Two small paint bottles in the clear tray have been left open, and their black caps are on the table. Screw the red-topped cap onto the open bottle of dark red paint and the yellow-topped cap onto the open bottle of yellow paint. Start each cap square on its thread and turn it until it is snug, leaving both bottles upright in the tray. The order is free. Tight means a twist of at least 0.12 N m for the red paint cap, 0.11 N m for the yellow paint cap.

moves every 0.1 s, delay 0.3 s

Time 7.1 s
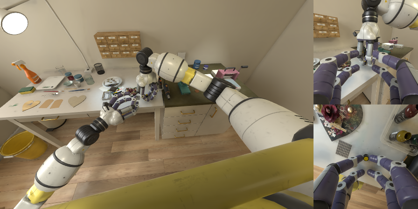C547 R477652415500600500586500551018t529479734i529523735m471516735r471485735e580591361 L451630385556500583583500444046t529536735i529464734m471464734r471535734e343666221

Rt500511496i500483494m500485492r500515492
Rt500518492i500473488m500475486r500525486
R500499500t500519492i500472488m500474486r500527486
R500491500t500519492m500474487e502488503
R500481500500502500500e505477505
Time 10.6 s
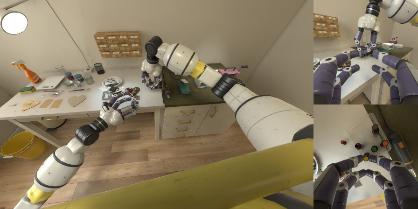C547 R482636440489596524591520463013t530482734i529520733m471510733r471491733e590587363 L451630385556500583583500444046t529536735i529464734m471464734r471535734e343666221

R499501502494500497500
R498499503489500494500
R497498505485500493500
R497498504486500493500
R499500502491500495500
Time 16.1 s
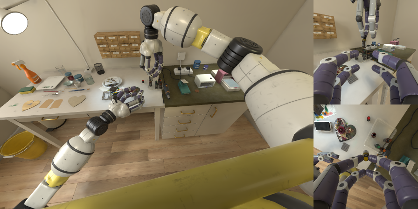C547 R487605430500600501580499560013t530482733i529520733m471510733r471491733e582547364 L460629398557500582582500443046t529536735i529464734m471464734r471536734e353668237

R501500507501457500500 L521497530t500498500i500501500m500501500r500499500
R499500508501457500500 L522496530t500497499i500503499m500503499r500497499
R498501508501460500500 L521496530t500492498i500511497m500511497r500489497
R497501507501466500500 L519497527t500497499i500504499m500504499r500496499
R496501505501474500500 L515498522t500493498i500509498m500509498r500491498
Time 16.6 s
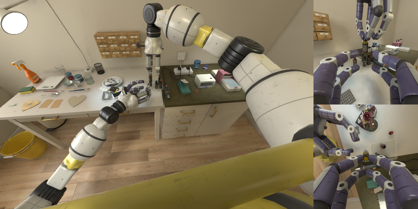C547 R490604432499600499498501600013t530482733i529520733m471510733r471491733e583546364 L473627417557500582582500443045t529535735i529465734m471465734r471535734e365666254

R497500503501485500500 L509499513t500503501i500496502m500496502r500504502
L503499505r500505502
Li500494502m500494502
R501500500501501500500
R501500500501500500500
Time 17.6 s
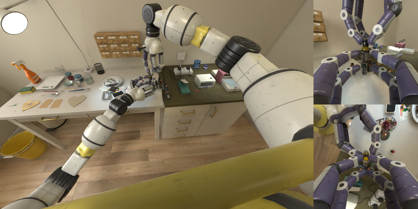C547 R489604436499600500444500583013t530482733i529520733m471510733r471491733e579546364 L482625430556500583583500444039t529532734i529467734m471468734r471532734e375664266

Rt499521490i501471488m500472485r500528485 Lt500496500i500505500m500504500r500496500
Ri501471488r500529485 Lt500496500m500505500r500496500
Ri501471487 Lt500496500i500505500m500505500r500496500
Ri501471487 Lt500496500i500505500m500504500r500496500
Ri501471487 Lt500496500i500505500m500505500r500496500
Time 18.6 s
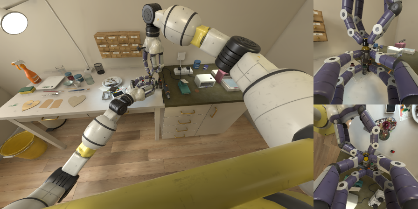C547 R489604436499600500444500583013t529482733i529521734m471510733r471491733e579546364 L482625430556500583583500444025t529525734i529474735m471477734r471524734e375664266

Lm500505500r500496500
Lm500505500r500496500
Lm500505500r500496500
Lm500505500r500496500
Lm500504500r500495500
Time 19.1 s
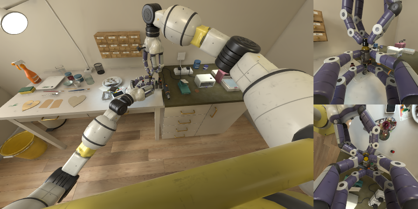C547 R489604436499600500444500583013t529482733i529521734m471510733r471491733e579546364 L482625430556500583583500444028t529526734i529473735m471484734r471518734e375664266

Lr500495500
Lr500495500
Lt500493498i500511496m500510495r500491496
Lt500498500i500503499m500502499r500497499
Lm500503499r500496499
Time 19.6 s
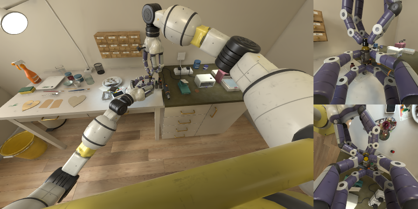C547 R489604436499600500444500583013t529482733i529521734m471510733r471491733e579546364 L482625430556500583583500444028t529526734i529473735m471489735r471513735e375664266

Lt500492497i500514496m500515494r500484494
Lt500483493i500526490m500527487r500473487
Lt500479491i500531486m500533482r500468482
Lm500532483r500468483
R501500499500507500500 Lt500479491i500530487m500532483r500468483
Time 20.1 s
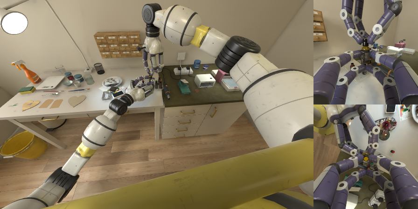C547 R489604436499600500444500583013t529482733i529521734m471510733r471491733e579546364 L482625430556500583583500444023t529524734i529475734m471490735r471511735e375664266

R502500497500516500500
R503500494500525500500
R503500492500532500500
R501500491500538500500
R500500490499542500500
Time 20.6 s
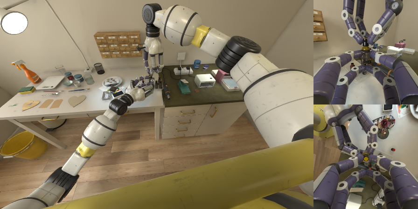C547 R489604435500600500453500588013t529482733i529521734m471510733r471491733e580546364 L482625430556500583583500444021t529523734i529477733m471491734r471510734e375664266

R499500489499544501500
R498500489499544501500
R496500490499544500500
R493500491499544500500
R492500492500543500500 L499500500
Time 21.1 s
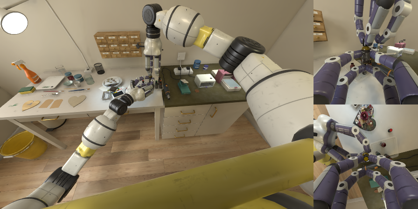C547 R490604430500600501523500597013t529482733i529521734m471510733r471491733e585547364 L482625430556500583583500444021t529523734i529477733m471491734r471510734e375663266

R491500493500543500500
R490500495499542500500
R490500497499542501500
R490500499500542501500
R489500500500543500500
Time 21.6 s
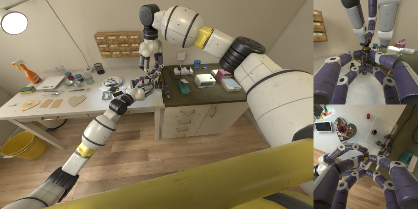C547 R486604425500600501588500548013t529482733i529521734m471510733r471491733e584547364 L482625430556500583583500444021t529524734i529477733m471491734r471510734e375663266

R489500502500543500500
R489500503500543500500
R491500505501542500500
R491500507501543500500
R493500508501543500500
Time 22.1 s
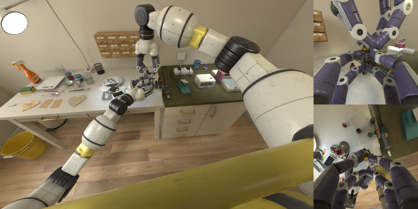C547 R480604425500600500595500468013t529482733i529521734m471510733r471491733e578546364 L482625430556500583583500444021t529524734i529477733m471491734r471510734e375664266

R495500509500542500500
R496500510501542500500
R497500511501543500500
R499500511501543500500
R501500511501544500500
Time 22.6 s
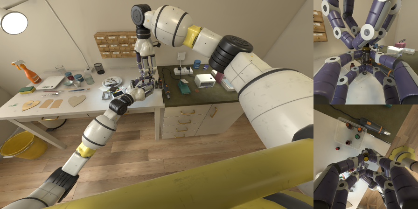C547 R476604429501600500541499409013t529482733i529521734m471510733r471491733e570545363 L482625430556500583583500444020t529524734i529478733m471491734r471510734e375664266

R503500510501543500500
R505500510501543500500 Li500528488
R507500509501542500500t501520491i499470487
R508500508501543500500
R508500506501540500500
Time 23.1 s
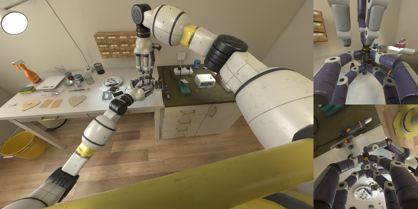C547 R476605434501600499460500408013t529482733i529521734m471510733r471491733e565544362 L482625430556500583583500444020t529524734i529478733m471491734r471510734e375664266

R508499505500534500500e503503501
R507500503500529500500i499470487
R507500502500525500500i499470487 Li500531487
R506500501500521500500i499470487
R505499500499519500500i498470487
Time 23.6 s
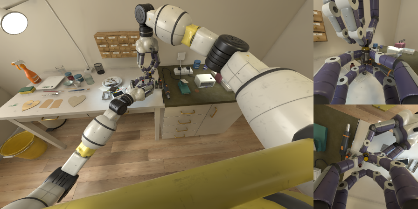C547 R480604438500600500408500461013t529482733i529521734m471510733r471491733e566545362 L482625430557500582582500443021t529522733i529476734m471491734r471510734e375663266

R504500500499515500500i498470487 Lt500482493i500533485
R504500501500512500500i498470487
R502500500500507499500i498470487
R501499500500503499500i498470487
Ri498470487
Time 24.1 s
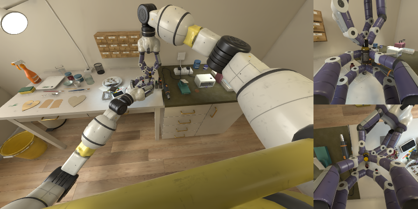C547 R483605439500600499400500500013t529482733i529521734m471510733r471491733e569545363 L482625430557500582582500443020t529521732i529475735m471491734r471510734e375663266

Ri498470487
Ri498470487 Lt500485494i500529487m500528486r500472486
Ri498470487 Lt500494498i500512496m500512495r500488495
Ri498470487 Lt500501500i500499500m500499500r500501500
Ri498470487 Lt500503500i500497500m500497500r500503500
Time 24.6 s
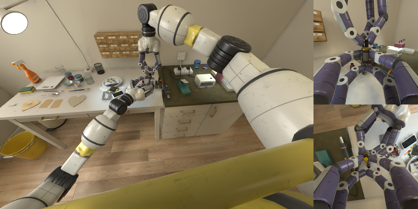C547 R483604439500600500400500506013t529482733i529521734m471510733r471491733e569545363 L482625430557500582582500443020t529521732i529475735m471491734r471510734e374663266

Ri498470487 Lt500504500i500496500m500496500r500504500
R500500500i498470487 Lt500514501i500489499m500480500r500520500
Ri498470487 Lt500516501i500493499m500480500
Ri498470487 Lt500508501i500498499r500515500
Ri498470487 L500500499t500501501i500499500m500491500r500509500
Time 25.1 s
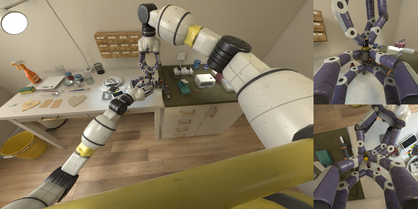C547 R483604439500600500400500506013t530482733i529521734m471510733r471491733e569545363 L482625430556500583583500444027t529525733i529472736m471488735r471513735e375663266

R498500507500493500500i498470487 L495500493t500497501m500495500
R496501515500482500500i498470487 L488500484
R493502519500472500500i498470487 L482501475t500499500i500499500
R492504518501465500500i498470487 L479500469
R492506515501461500500i498470487 L477500466
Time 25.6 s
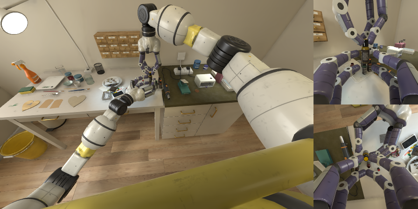C547 R483604440500600500400500502013t530482733i529521734m471510733r471491733e567545363 L481625429556500583583500444046t529537735i529465735m471466735r471535735e374664265

R492508512502459499500i498470487 L476500466
R492512508503458499500i498470487 L477500466
R493515505503459499500i498470487 L477500465
R495519502502458499500i498470487 L476500464
R495522500501460500500i498470487 L476500466
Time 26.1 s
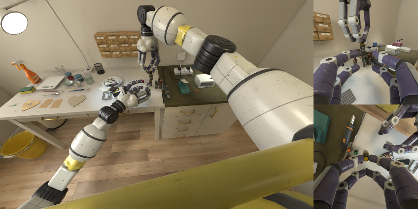C547 R479607448499600498420498441013t530482733i529521734m471510733r471491733e552544359 L469625412556501583583500444046t529536735i529464735m471465735r471536735e365668250

R497529498501464500500i498470487 L477499467
R499533497501471500500i498470487 L479500469
R500532498500483500500i498470487 L482501475
R500525500i498470487 L486500480
R499514500500500501500i498470487 L493500489
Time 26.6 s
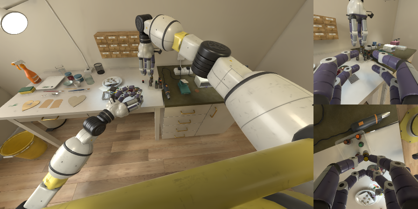C547 R477618449501600500483500401013t530482733i529521734m471510733r471491733e551550360 L457625393556500583583500444046t529536735i529464735m471465735r471536735e351669232

Ri498470487 L497500496
Ri498470487 L500500500
Ri498470487 L500500500
Ri498470487
R501500500i498470487
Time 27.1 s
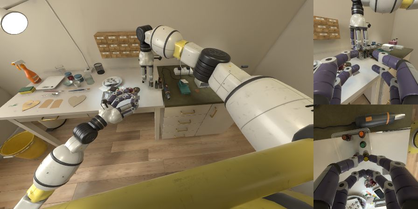C547 R476629449500600501499501400013t530482733i529521734m471510733r471491733e555556361 L451625384556500583583500444046t529536735i529464735m471465735r471536735e344667222

R501503500i498470487
R501508500499500500500i498470487
R501513500498500500500i498470487
R500514500i498470487
R501512500i498470487
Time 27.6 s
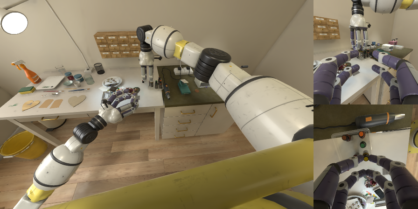C547 R477630449500600501499501400013t530482733i529521734m471510733r471491733e555556361 L451625385556500583583500444046t529536735i529464735m471465735r471536735e343667222

R501508500500500500500i498470487
R501505501i498470487
R500503501i498470487
R500502500t500511496i499483494m500484493r500516493
Rt500501500i500498500m500498500r500502500
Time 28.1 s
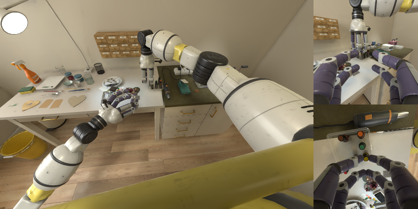C547 R477636449500600498499498400013t530482733i529521734m471510733r471491733e554559361 L451625384556500583583500444046t529536735i529464735m471465735r471536735e343667222

Rt500498500i500502500m500502500r500498500
R500502500499500500500t500496500i500504500m500504500r500496500
Rt500493500i500507500m500512500r500489500
R500501500500500500500t500492500i500507500m500512500r500487500
R500499500t500497500i500502500m500510500
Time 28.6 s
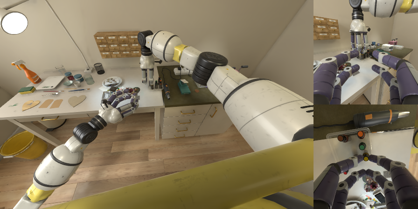C547 R477637449500600499499499400016t530480734i529522734m471511734r471489734e554560361 L451625385556500583583500444046t529536735i529464735m471465735r471536735e343667222

Ri500498500m500505500r500494500
Rt500501501m500503501r500497501
hold
hold
hold
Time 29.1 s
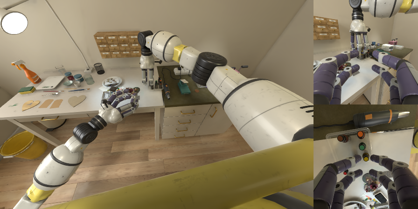C547 R477637449500600498499498400029t530473734i529528734m471525734r471475734e553560361 L451625385556500583583500444046t529536735i529464735m471465735r471536735e344667222

R498489502
R496477505501501501500t500497500i500503500m500503500r500497500
R490471513504507507500
R486475521507513513500
R485483528509517516500
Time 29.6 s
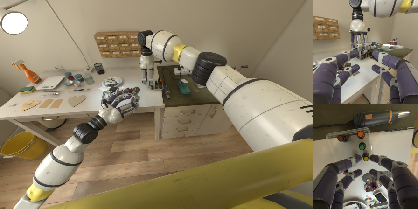C547 R477636449500600498499498400027t530474735i529526734m471526735r471474735e552559360 L451625384556500583583500444046t529536735i529464735m471465735r471536735e343667222

R483489530509518519500
R481495531508519520500
R482503532507519520500t500501500r500501500
R482513530505518520500t500505498i500495498m500494498r500507498
R485519525504517518500t500507498i500491498m500490497r500510497 L500500500
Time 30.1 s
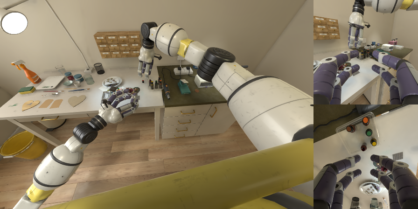C547 R468624461480597512475506403033t530471735i529529734m471529735r471471735e562556363 L451625385556500583583500444046t529536735i529464735m471465735r471536735e343667223

R492522518504513513500t500504499i500494499m500494498r500506498
R496520509503507509500t500498501i500501501m500502501r500498501
R499513503502503506500t500494501i500507502m500507502r500492502
Rt500495501m500507502
R500501500501500501500
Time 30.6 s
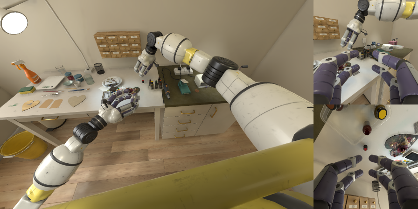C547 R459629475460587527445501417020t530477733i529522733m471522732r471479732e570567364 L451625384556500583583500444046t529536735i529464735m471465735r471536735e343667222

hold
R500502501
R497511503
R493520505
R492527505501501500500
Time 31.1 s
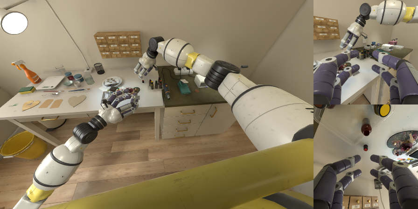C547 R459632476457585530442500418032t530471734i529529734m471529734r471471734e575570364 L451625385556500583583500444046t529536735i529464735m471465735r471536735e343667222

R495528503
R499522501
R500514500t500505500i500495500m500495500r500504500
R500509499
R500505500t500505500i500495500m500495500r500504500
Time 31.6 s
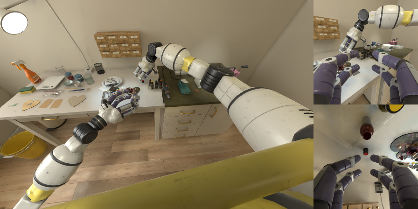C547 R456643478457585530442500418032t530471734i529529734m471529734r471471734e569575363 L451625384556500583583500444046t529536735i529464735m471465735r471536735e344667222

Rt500505500i500495500m500495500r500504500
R500500500i500495500m500495500r500504500
Rt500505500i500495500m500495500r500504500
Rt500499500i500500499m500495500r500504500
Rt500499500i500500499m500495500r500504500
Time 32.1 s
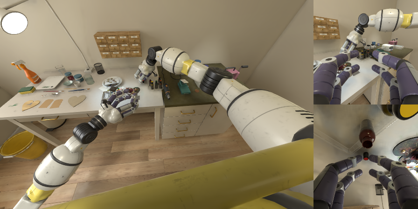C547 R456647478457585531442500419020t530478734i529523735m471523734r471476734e570578363 L451625384556500583583500444046t529536735i529464735m471465735r471536735e343667222

Rm500495500r500504500
Rm500495500r500504500
Rm500495500r500504500
Rm500495500r500504500
Rr500505500
